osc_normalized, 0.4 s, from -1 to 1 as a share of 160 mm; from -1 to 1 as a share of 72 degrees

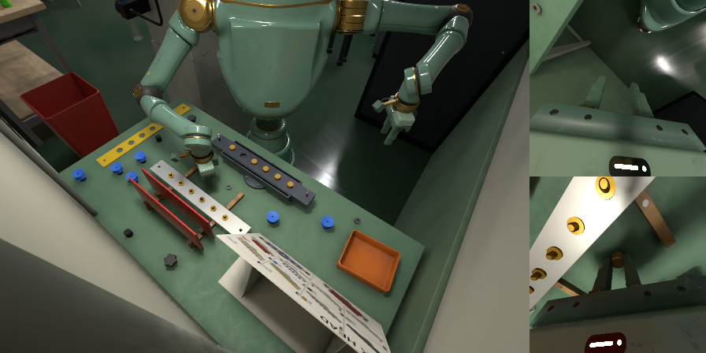R 401 -238 878, 0 -1 -100, -94 -34 0, 20. L 342 374 1030, 0 0 -100, -100 8 0, 42. Base. Camera 953 -66 1657, -58 3 -81, 3 100 2

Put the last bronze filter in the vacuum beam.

[-0.066, 0.104, 0.288, 0.000, -0.001, -0.028, 0.99, 0.000, 0.000, 0.000, 0.000, 0.000, 0.000, 0.23, 0.000, 0.000, 0.000]
